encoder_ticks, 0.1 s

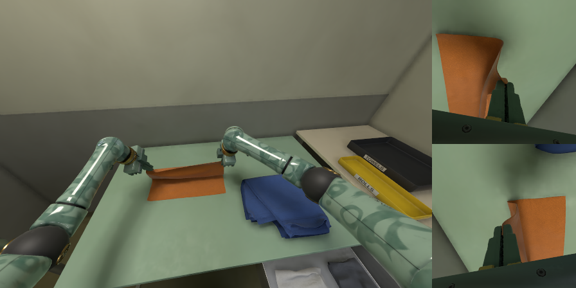R joints 65 18 -63 68 74 -88 -22, 627 -117 923, 35 10 -93, -94 1 -35, 2. L joints 51 20 -25 64 74 -95 -53, 639 230 923, 33 -31 -89, 94 0 35, 2. Torso joints 377. Base. Head -8 38. Camera 138 -12 1427, 78 -11 -62, -14 -99 0
2788,2251,1335,2818,2887,1045,1801,2,2632,2277,1769,2778,2893,969,1450,2,377,0,0,2048,1956,2481

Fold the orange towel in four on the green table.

2832,2197,1350,2685,2924,1040,1730,3,2718,2239,1760,2637,2894,960,1419,4,377,0,0,2048,1956,2481
